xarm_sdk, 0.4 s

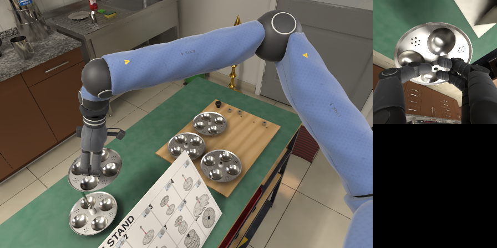R 779 202 246, 4 27 -96, -85 52 11, 9, tips 0 -18 159, 15 15 161, -15 13 160. Base. Camera 175 240 894, 62 -40 -68, -58 -81 -4
arm.set_servo_cartesian([779.5, 201.8, 245.9, 173.6, 14.4, -123.2])
arm.set_gripper_position(50)
arm.move_thumb(0.0, -17.6, 158.5)
arm.move_index(15.2, 14.6, 160.7)
arm.move_middle(-15.2, 13.2, 159.9)
base.move(0.0, 0.0, 0.0)

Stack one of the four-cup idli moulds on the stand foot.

arm.set_servo_cartesian([783.7, 269.7, 236.0, 173.8, 14.9, -123.4])
arm.set_gripper_position(0)
arm.move_thumb(0.0, -4.2, 150.1)
arm.move_index(15.2, -0.4, 150.7)
arm.move_middle(-15.2, 4.2, 155.7)
base.move(0.0, 0.1, 0.0)
